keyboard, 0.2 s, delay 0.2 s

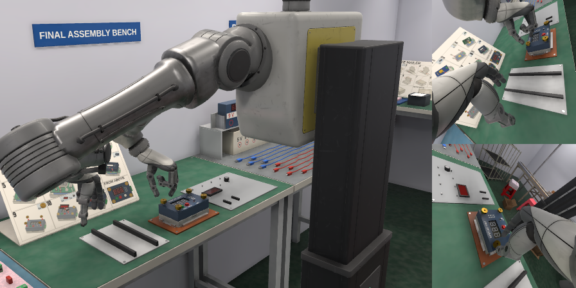R -160 521 1250, 1 100 -1, 100 -1 0, 14, tips 15 29 134, 16 72 135, 7 47 80, -11 43 71. L -331 505 1072, 0 100 0, -3 0 -100, 84, tips 11 -1 133, 26 -101 135, 7 -101 135, -11 -43 71. Base. Camera 1418, 0 28 96, 100 0 0

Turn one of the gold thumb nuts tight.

R> d1 x1
